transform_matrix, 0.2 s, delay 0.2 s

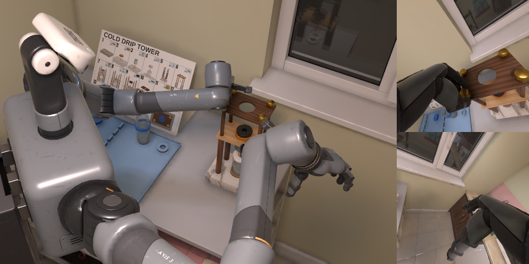R 542 -224 1396, 0 0 -100, 100 0 0, 96, tips 17 -13 122, 29 106 123, 6 107 125, -18 107 121. L 596 306 1161, 0 0 -100, -56 -83 0, 19, tips 17 -27 123, 25 -65 124, 6 -61 125, -13 -40 67. Base. Camera -14 -780 2315, 30 62 -72, 91 -40 3
right matrix: 0.001 1.000 -0.001 0.542 1.000 -0.001 0.001 -0.224 0.001 -0.001 -1.000 1.396; gripper: 0.096; thumb: 0.017 -0.013 0.122; index: 0.029 0.106 0.123; middle: 0.006 0.107 0.125; ring: -0.018 0.107 0.121
left matrix: 0.831 -0.557 0.001 0.596 -0.557 -0.831 0.003 0.306 -0.001 -0.003 -1.000 1.161; gripper: 0.019; thumb: 0.017 -0.027 0.123; index: 0.025 -0.065 0.124; middle: 0.006 -0.061 0.125; ring: -0.013 -0.040 0.067
base: 0.000 0.000 0.000

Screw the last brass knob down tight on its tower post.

right matrix: 0.001 1.000 0.000 0.542 1.000 -0.001 0.000 -0.223 0.000 0.000 -1.000 1.396
left matrix: 0.220 -0.976 -0.001 0.596 -0.976 -0.220 0.003 0.307 -0.003 0.000 -1.000 1.161; gripper: 0.002; thumb: 0.018 -0.040 0.120; index: 0.025 -0.061 0.123; middle: 0.006 -0.057 0.122; ring: -0.013 -0.040 0.064
